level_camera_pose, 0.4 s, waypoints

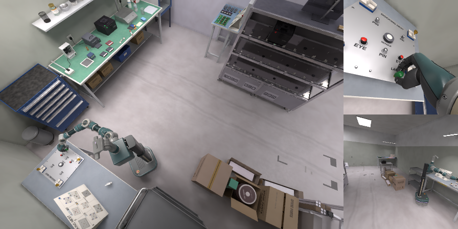R -1231 1686 322, -1 100 0, -71 0 -70, 15, tips 16 31 124, 24 60 125, 6 61 125, -10 43 56, -22 42 51. Base. Camera 2585, 1 91 42, 100 -1 0
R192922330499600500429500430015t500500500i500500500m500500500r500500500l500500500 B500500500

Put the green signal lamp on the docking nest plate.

R192923330502600500429501430000t501510498i499495498m500496498r500499500l501499500
